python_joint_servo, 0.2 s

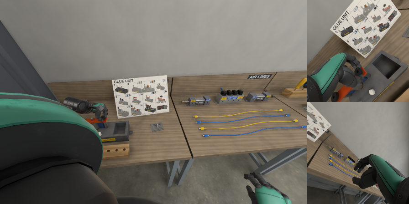R joints 20 74 -79 131 -66 -54 109, 364 -168 185, 70 11 -71, 65 31 69, 19, tips 15 30 124, 24 64 125, 6 64 125, -10 40 66, -22 39 59. L joints -40 34 46 115 44 -62 9, 276 560 162, -2 1 -100, -90 -44 1, 22, tips 16 -29 123, 24 -65 125, 6 -67 124, -9 -40 63, -21 -39 57. Torso joints 418. Base. Head 34 40. Camera 71 49 667, 63 43 -64, 56 -83 0
right.servo_j([0.344, 1.291, -1.384, 2.289, -1.145, -0.945, 1.897])
right.gripper.move(0.019)
right.move_thumb(0.015, 0.030, 0.124)
right.move_index(0.024, 0.064, 0.125)
right.move_middle(0.006, 0.064, 0.125)
right.move_ring(-0.010, 0.040, 0.066)
right.move_little(-0.022, 0.039, 0.059)
left.servo_j([-0.703, 0.586, 0.805, 2.005, 0.767, -1.076, 0.153])
left.gripper.move(0.022)
left.move_thumb(0.016, -0.029, 0.123)
left.move_index(0.024, -0.065, 0.125)
left.move_middle(0.006, -0.067, 0.124)
left.move_ring(-0.009, -0.040, 0.063)
left.move_little(-0.021, -0.039, 0.057)
torso.move(0.418)
base.move(0.000, 0.000, 0.000)
head.move(0.600, 0.691)

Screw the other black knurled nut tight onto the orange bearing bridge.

right.servo_j([0.344, 1.290, -1.383, 2.288, -1.144, -0.945, 1.897])
right.gripper.move(0.020)
right.move_little(-0.021, 0.039, 0.059)
left.servo_j([-0.777, 0.713, 0.854, 1.844, 1.258, -1.019, -0.468])
left.gripper.move(0.007)
left.move_thumb(0.016, -0.047, 0.119)
left.move_index(0.023, -0.056, 0.123)
left.move_middle(0.006, -0.058, 0.122)
left.move_ring(-0.009, -0.040, 0.060)
left.move_little(-0.021, -0.039, 0.055)
head.move(0.599, 0.691)
